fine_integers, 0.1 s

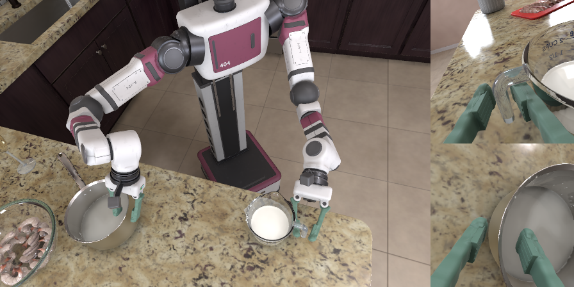R 409 -501 86, 23 -41 -88, -69 -71 15, 35. L 664 -122 61, 69 -67 -27, -70 -71 -1, 19. Camera 788 -326 739, -57 16 -81, 43 89 -13
40872,-50118,8565,25977,-9920,5295,3500,66407,-12179,6053,20285,-8420,15538,1900

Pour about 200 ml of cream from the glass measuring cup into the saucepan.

40771,-49976,9463,25976,-9917,5293,3500,65879,-11655,6005,20286,-8415,15539,1900
